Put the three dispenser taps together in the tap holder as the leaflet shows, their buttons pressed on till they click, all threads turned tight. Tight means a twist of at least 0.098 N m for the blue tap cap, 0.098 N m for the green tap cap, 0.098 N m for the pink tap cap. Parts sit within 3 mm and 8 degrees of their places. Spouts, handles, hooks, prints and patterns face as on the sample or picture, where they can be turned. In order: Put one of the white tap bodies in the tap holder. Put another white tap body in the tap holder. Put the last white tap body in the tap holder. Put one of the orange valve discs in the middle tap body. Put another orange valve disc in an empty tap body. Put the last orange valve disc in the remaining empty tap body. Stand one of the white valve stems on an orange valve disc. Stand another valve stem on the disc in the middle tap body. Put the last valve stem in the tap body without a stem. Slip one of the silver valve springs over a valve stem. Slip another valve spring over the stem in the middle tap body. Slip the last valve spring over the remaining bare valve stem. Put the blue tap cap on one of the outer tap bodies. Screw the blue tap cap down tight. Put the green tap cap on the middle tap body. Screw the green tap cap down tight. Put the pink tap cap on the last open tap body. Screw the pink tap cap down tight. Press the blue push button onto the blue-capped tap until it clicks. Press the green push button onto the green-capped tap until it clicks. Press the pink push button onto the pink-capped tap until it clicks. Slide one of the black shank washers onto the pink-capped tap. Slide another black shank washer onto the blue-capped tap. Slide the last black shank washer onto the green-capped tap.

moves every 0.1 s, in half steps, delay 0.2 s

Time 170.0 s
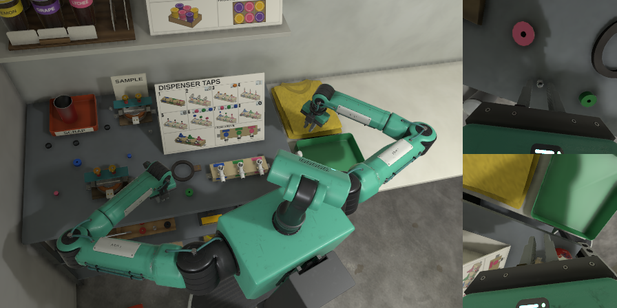C558 R617818490500600500572500431017e694755437 L464855415500600500588500547028e413785339

hold
hold
L498500498500498500482
hold
hold
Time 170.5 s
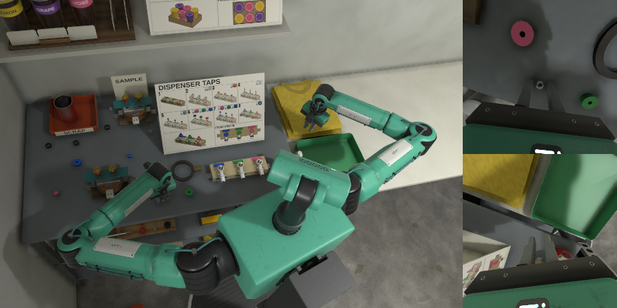C558 R617818490500600500572500431017e694755437 L464856415500600500588500548016e413785339

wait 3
L500488498
L502474498
L512452503502500500500
L525440509
L550438522502500500500e509484549
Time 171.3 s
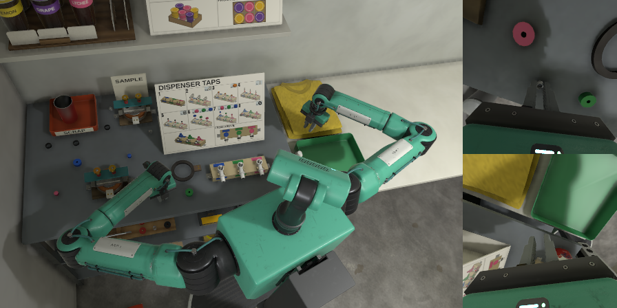C558 R617818490500600500572500431017e694755437 L465853415500600500588500548013e412783340

L571448534504500500500
L586458542
L590466542504500500500
L590470542504500500500
L590472542504500500500
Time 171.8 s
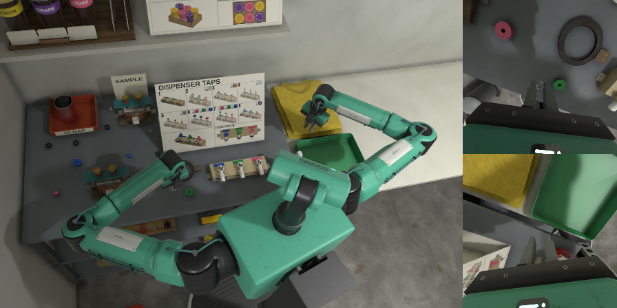C558 R618818490500600500572500431017e694755437 L481839423499600503588499548013e418782357

L590474542504500500500
L592476544506500501500
L592476544
L588478542504500500500e566492578
L578482537504498500500
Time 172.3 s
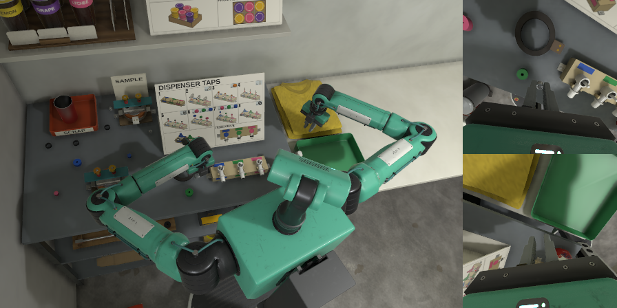C558 R618818490500600500572500431017e694755437 L505833436499600506588498548013e433784379

L569490532
L552500524504500500500
L536504518
L519508510
L508508503
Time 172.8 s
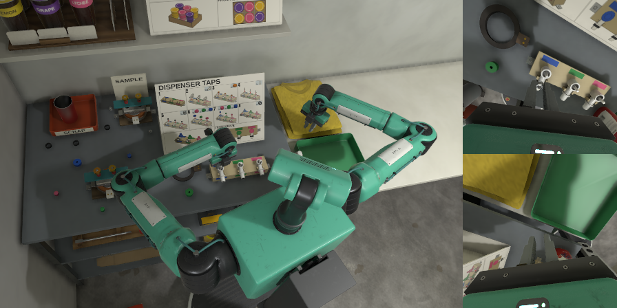C558 R618818490500600500572500431017e694755437 L523831445498600509587498548013e446783392

L502506498
hold
hold
hold
L496498500
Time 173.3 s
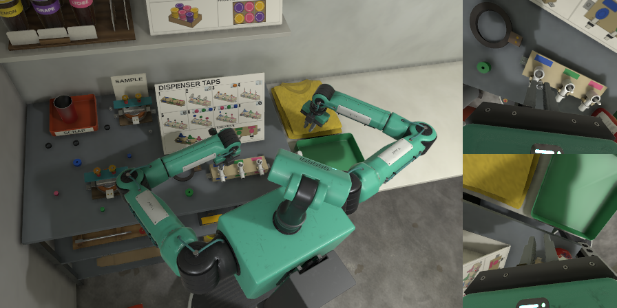C558 R617818490500600500572500431017e694755437 L525832446498600509587497548013e447784392

L494500501
L492502503
L494506503
L494506501
L496506502
L496508500
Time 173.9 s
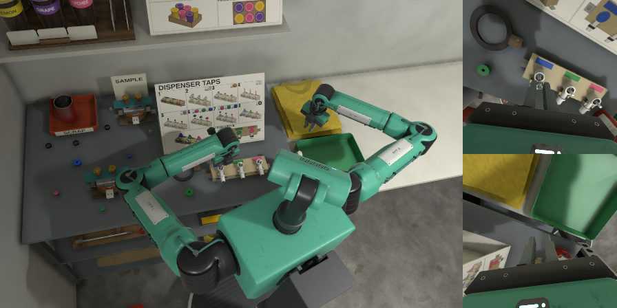C558 R617818490500600500572500431017e694755437 L524834447498600509588497548013e447784392

L498510500
L498508500
L500508498
L500508498
L500508498
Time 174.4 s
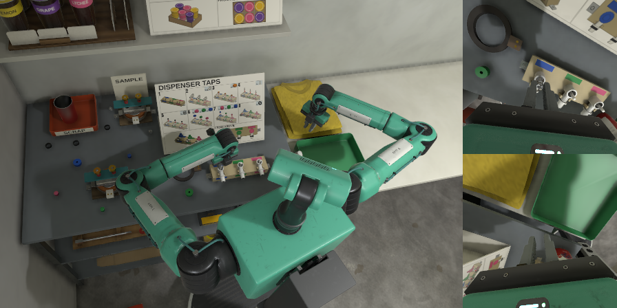C558 R618818490500600500572500431017e694755437 L523836448498600509587497548013e447785391

L498508498
L498510498
L498510498
L500510498
L500508498
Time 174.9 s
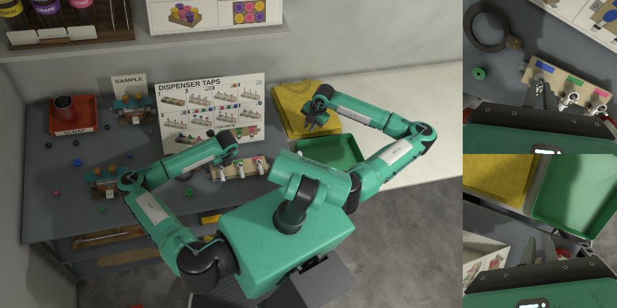C558 R618818490500600500572500431017e694755437 L523839448498600509587498548013e447787391

L498508498
L498508498
L498506500
L500504500
L500500498
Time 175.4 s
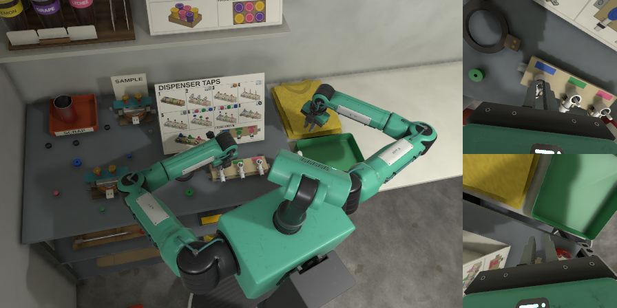C558 R617818490500600500572500431017e694755437 L523842448498600509588497548013e447788391

hold
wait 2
L498498498502500500510
L498498498502500500508
hold
hold
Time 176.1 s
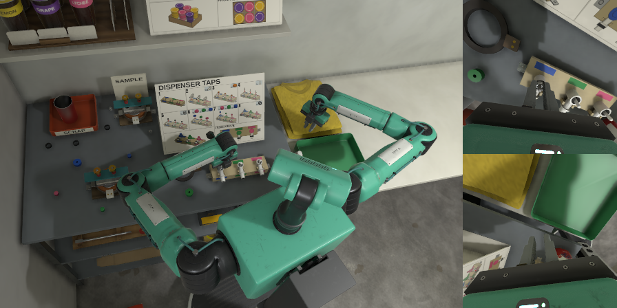C558 R618818490500600500572500431017e694755437 L523842448498599510588497548024e447788391

hold
hold
L500488496
L498474496500498500500
L494460495500494500500
L483452494500490498507
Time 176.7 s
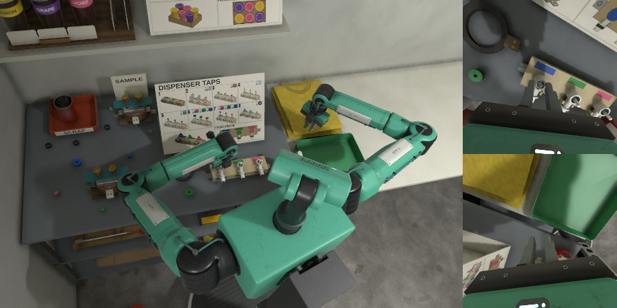C558 R617818490500600500572500431017e694755437 L523839448498599510587497549021e447787391

L455458487501480494500
L426472480501470492500
L410486476501466492500
L408492476501466492500
L410496476501466492500
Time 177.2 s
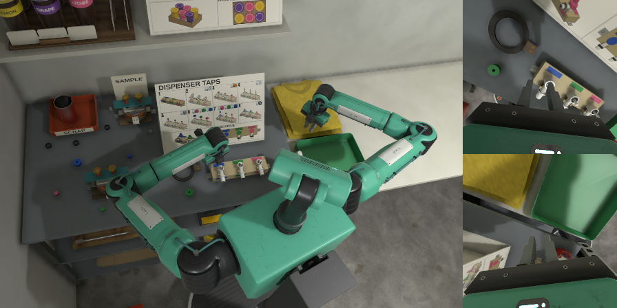C558 R617818490500600500572500431017e694755437 L510831445500599510576493565028e436785382

L410498476499466492500
L410498476499466492500
L408498476499466492500
L408498476499464490500
L410496476499466490500
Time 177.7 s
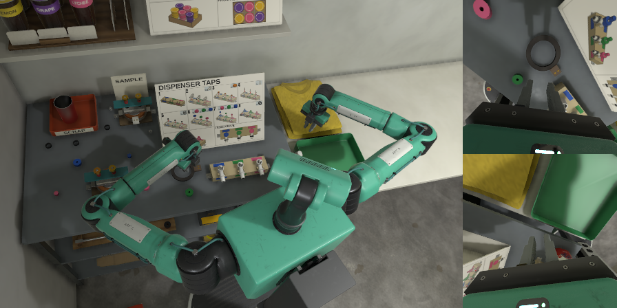C558 R618818490500600500572500431017e694755437 L486831439505599511551488585028e422785363

L420496479499470494500
L433498483499474494500
L447498486500480496500
L461498488500486496500
L475498491500492498500
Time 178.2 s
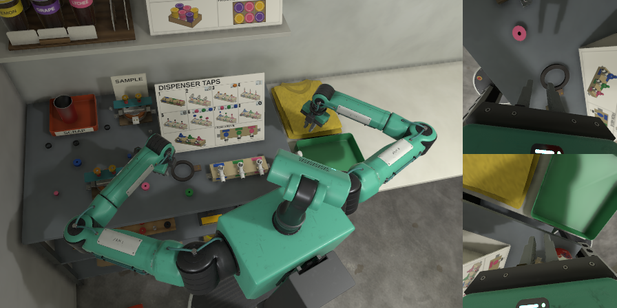C558 R617818490500600500572500431017e694755437 L467830435509599512527486595028e415784348

L485498494500494498500
hold
L498498498
hold
hold
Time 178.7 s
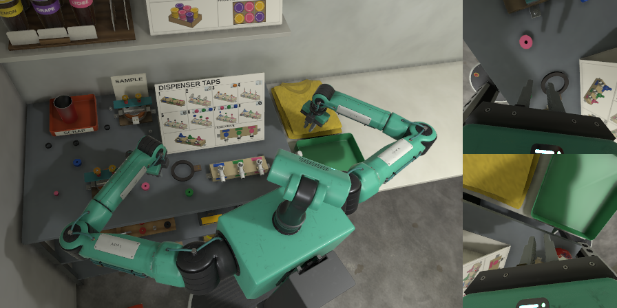C558 R617818490500600500572500431017e694755437 L463830434510599513522486597028e414784345

B501502495
B504509481
B508518463
B511525448
B512527443
B511525446
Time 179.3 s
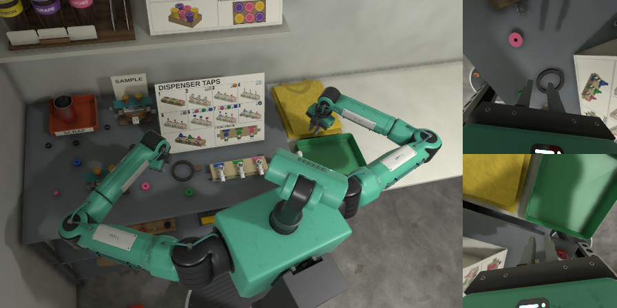C558 R625818484500600500565500424017e697755425 L466830443511599512531486594028e409784359

B508519459
L504498496500500502500 B504510477
B502506486
B502511477
B504521459
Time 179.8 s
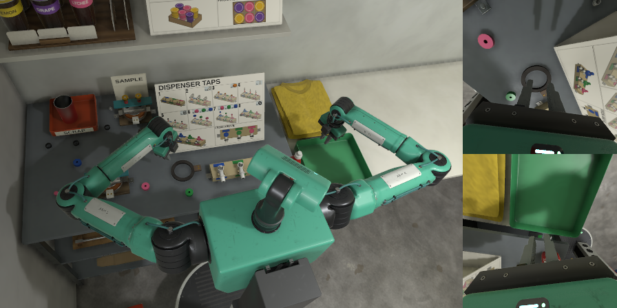C558 R635818475500600500555500416017e698755406 L471830454511599510543486589028e404784378

B505528446
B506529443
B505526449
B503519462
B501510481
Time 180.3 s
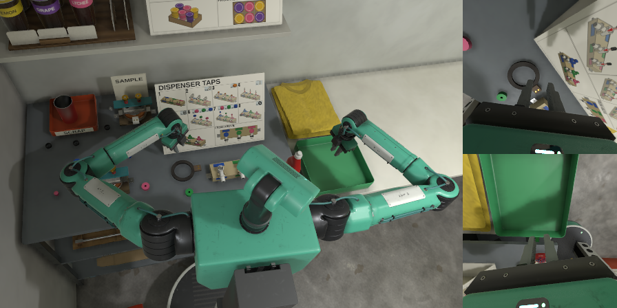C558 R645817457500600500539500408017e696755379 L480830465513599508558486581028e402784402

B500506486
B500512474
B500521456
B499528445
B499530442
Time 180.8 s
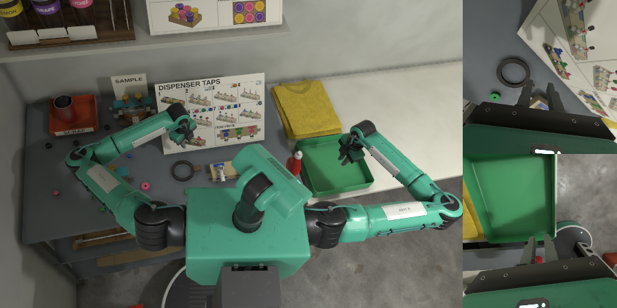C558 R652818445500600500530500405017e693755362 L489830470513599507566486574028e403784416

B499527448
L500498500 B500519462
B500508482
hold
hold
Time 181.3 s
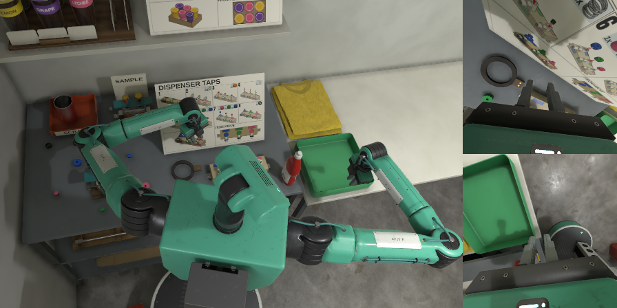C558 R655817425500600500515500401017e684755337 L498830475515599504576486563028e406784435

hold
hold
hold
hold
hold
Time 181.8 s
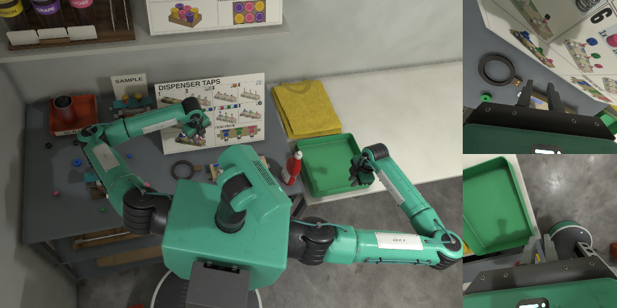C558 R656818425500600500515500401017e685755337 L499830475515599504576486563028e406784434

hold
hold
hold
L480492500498494498500
L462488500498486498500
L438488497496480498500
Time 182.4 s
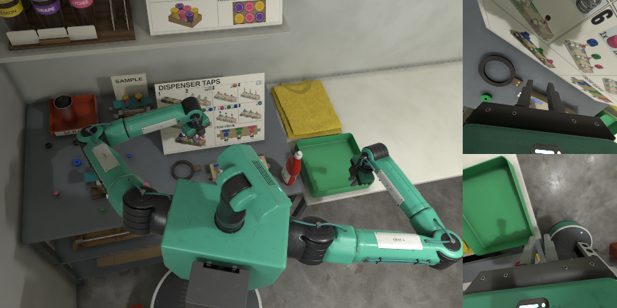C558 R656818426500600500515500401017e685755337 L499830475515599504576486563028e405784434

L420492493494474495500
L402496491493470493500
L391500488491466493500
L387504488490466495500
L384506489490466495500
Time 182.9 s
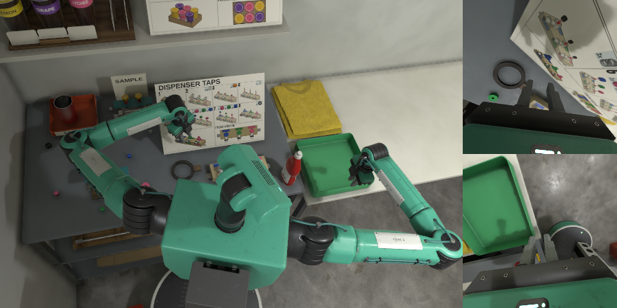C558 R656818426500600500515500401017e685755337 L480828474518598503560487579028e389780421

L386508494490468495500
L389508504492470495500
L397514525492470497500
L410518549492472497500
L441526576492472497500e517510526
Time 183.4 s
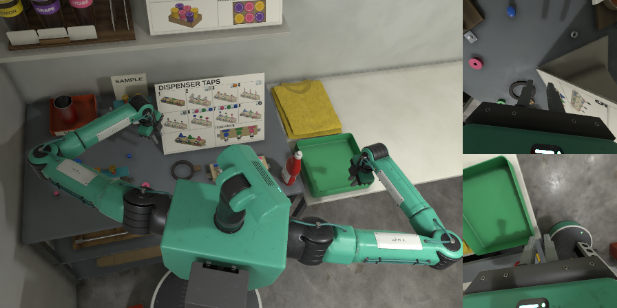C558 R656818426500600500515500401017e685755337 L450830474522598501533491594028e375772403

L476532594492474497500e538524554
L500536591492478497500
L510536574494482497500
L511536547496486500500
L509534527498490500500
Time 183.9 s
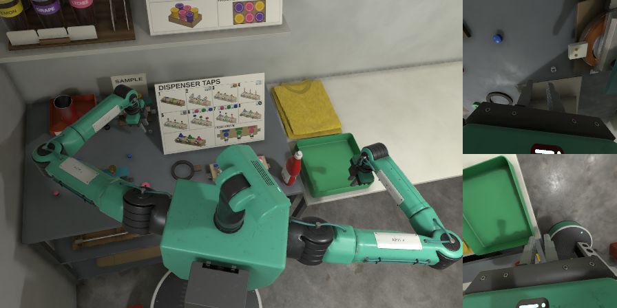C558 R656818426500600500515500401017e685755337 L440839494525597499511498599028e383778414

L507526513500494500500
L504516504500496500500
hold
hold
L500498498
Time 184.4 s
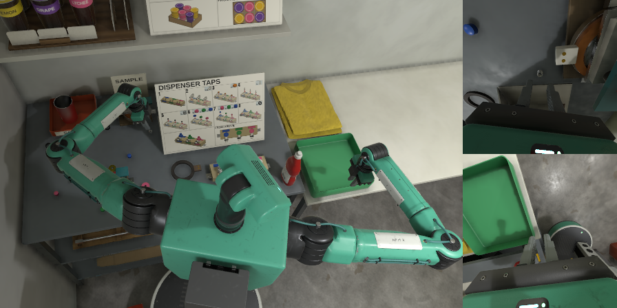C558 R656818426500600500515500401017e685755337 L441846500526597499504500600028e387781417

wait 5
L500498498
hold
hold
L500502498
L502506496
L504508496
L506508497
